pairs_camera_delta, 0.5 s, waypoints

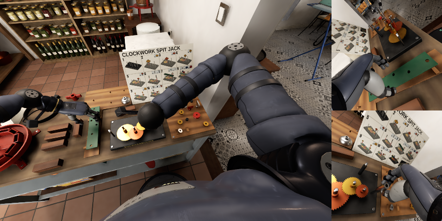R -42 26 534, 0 52 86, 11 -85 51, 8, tips 15 35 124, 24 58 125, 6 58 125, -10 42 56, -22 42 51. L -393 54 590, 2 57 82, -96 24 -14, 62, tips 15 -8 124, 24 -85 125, 7 -85 126, -10 -40 66, -21 -39 60. Base. Camera 1404, 0 -58 -82

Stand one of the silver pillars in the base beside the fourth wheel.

R: position x=+0 y=+32 z=+45 grip=-8 thumb thumb_x=+0 thumb_y=+10 thumb_z=-3 index index_x=-1 index_y=-5 index_z=-2 middle middle_x=+0 middle_y=-6 middle_z=-3 ring ring_x=-1 ring_y=+1 ring_z=-1 little little_x=+0 little_y=+0 little_z=+0 | L: position x=+0 y=+0 z=+0 grip=-1 thumb thumb_x=+0 thumb_y=+0 thumb_z=+0 index index_x=+0 index_y=+0 index_z=+1 middle middle_x=+0 middle_y=+0 middle_z=+0 ring ring_x=+0 ring_y=+0 ring_z=+0 little little_x=+0 little_y=+0 little_z=+0 | base forward=+0 left=+0 turn_left=+0.0
